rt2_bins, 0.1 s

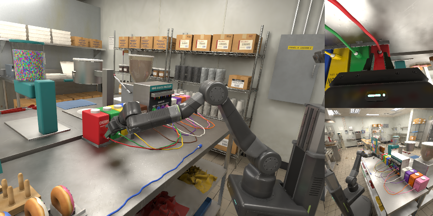R 835 0 76, 60 -37 -71, 52 85 -1, 27. Base. Camera 508 891 471, 7 -97 -25, -99 -9 7

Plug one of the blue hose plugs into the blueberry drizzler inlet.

0 111 125 130 128 128 115 194 128 128 128
